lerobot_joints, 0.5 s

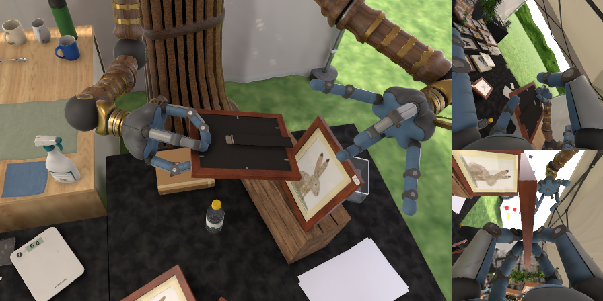R joints 22 13 7 106 82 -78 -26, 741 -284 542, 69 73 1, 41 -40 82, 16, tips 0 -21 174, 15 0 170, 2 14 170, -18 -4 173. L joints -27 82 97 53 -9 -110 88, 906 -53 631, 9 -99 -11, 21 -9 97, 60, tips 0 40 178, 146 0 158, 0 -40 179, -146 0 158. Torso joints 490. Camera 1116 -469 1154, -47 30 -83, 44 89 7
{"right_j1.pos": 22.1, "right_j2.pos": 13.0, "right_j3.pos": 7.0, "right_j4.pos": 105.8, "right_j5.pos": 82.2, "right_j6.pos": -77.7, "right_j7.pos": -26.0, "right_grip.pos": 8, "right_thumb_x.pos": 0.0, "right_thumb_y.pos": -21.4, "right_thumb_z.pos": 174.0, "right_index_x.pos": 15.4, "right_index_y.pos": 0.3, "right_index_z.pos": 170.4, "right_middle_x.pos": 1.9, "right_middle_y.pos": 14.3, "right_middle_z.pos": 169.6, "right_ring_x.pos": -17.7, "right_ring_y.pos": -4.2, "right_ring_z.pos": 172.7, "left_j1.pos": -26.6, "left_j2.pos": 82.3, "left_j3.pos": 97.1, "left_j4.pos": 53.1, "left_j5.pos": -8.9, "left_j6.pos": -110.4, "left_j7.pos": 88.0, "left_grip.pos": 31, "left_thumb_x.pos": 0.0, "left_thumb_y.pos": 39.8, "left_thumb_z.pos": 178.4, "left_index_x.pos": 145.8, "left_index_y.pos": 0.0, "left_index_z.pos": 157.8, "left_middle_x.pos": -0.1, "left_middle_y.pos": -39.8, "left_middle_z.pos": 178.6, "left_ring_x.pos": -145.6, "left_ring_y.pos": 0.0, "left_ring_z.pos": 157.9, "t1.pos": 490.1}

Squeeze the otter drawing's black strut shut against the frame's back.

{"right_j1.pos": 24.1, "right_j2.pos": 1.8, "right_j3.pos": 7.6, "right_j4.pos": 122.2, "right_j5.pos": 71.5, "right_j6.pos": -86.6, "right_j7.pos": -29.5, "right_grip.pos": 1, "right_thumb_x.pos": 3.0, "right_thumb_y.pos": -12.5, "right_thumb_z.pos": 169.2, "right_index_x.pos": -6.1, "right_index_y.pos": -12.0, "right_index_z.pos": 152.7, "right_middle_x.pos": -11.9, "right_middle_y.pos": -5.6, "right_middle_z.pos": 152.7, "right_ring_x.pos": -8.8, "right_ring_y.pos": 12.6, "right_ring_z.pos": 167.8, "left_j1.pos": -26.5, "left_j2.pos": 82.3, "left_j3.pos": 97.1, "left_j4.pos": 52.9, "left_j5.pos": -8.9, "left_j6.pos": -110.2, "left_j7.pos": 88.0, "left_grip.pos": 31, "left_thumb_x.pos": 0.0, "left_thumb_y.pos": 39.9, "left_thumb_z.pos": 178.4, "left_index_x.pos": 145.7, "left_index_y.pos": 0.0, "left_index_z.pos": 158.0, "left_middle_x.pos": -0.5, "left_middle_y.pos": -40.5, "left_middle_z.pos": 178.0, "left_ring_x.pos": -145.7, "left_ring_y.pos": 0.0, "left_ring_z.pos": 157.7, "t1.pos": 490.3}
